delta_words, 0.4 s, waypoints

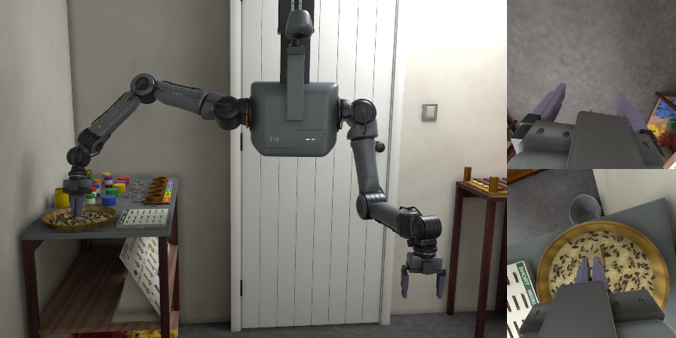R -652 541 1905, 1 94 -34, -100 1 0, 9. L 514 677 1516, 0 100 0, -100 0 4, 94. Base. Camera 1439, 0 19 98, 100 -1 0

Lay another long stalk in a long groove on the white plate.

R left 23 down 16 near 6 tipleft 1 open 1 L right 0 B500500500
